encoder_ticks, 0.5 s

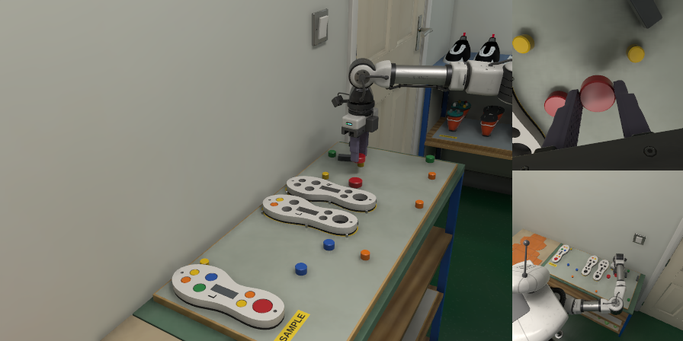R joints 48 95 -88 95 -84 92 -150, 775 0 79, 0 -1 -100, 30 -95 0, 34. Torso joints 571. Base. Camera -97 833 623, 78 -45 -44, -53 -85 -5
2591,3134,1051,3132,1087,3097,344,34,571,0,0,2048

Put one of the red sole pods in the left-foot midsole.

2554,3151,1070,3278,1112,3093,497,24,571,0,0,2048
